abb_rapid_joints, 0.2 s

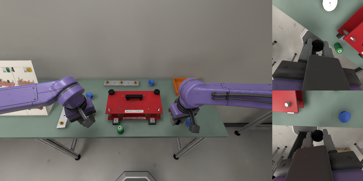R joints 123 56 54 134 -57 -86 82, 363 -180 120, 0 0 -100, 23 -97 0, 30. L joints 122 64 56 136 69 92 -113, 361 208 128, 0 0 -100, 47 -88 0, 30. Torso joints 788. Base. Head 0 52. Camera 125 0 637, 62 0 -78, 0 -100 0
T_ROB_R: MoveAbsJ [122.9,56.0,53.6,133.9,-57.4,-85.6,82.3], vmax, fine, tool0;
T_ROB_R: g_MoveTo 30.3;
T_ROB_L: MoveAbsJ [122.0,64.2,55.7,135.5,68.6,92.1,-112.9], vmax, fine, tool0;
T_ROB_L: g_MoveTo 30.0;
Set_torso [787.9];
Set_base [0.0,0.0,0.0];
Set_head [0.0,51.6];

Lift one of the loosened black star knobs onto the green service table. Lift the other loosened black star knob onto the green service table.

T_ROB_R: MoveAbsJ [118.2,53.7,50.0,132.7,-66.0,-79.3,94.7], vmax, fine, tool0;
T_ROB_R: g_MoveTo 0.6;
T_ROB_L: MoveAbsJ [119.3,62.6,51.6,135.0,66.0,86.2,-133.7], vmax, fine, tool0;
T_ROB_L: g_MoveTo 1.4;
Set_head [-0.2,51.6];
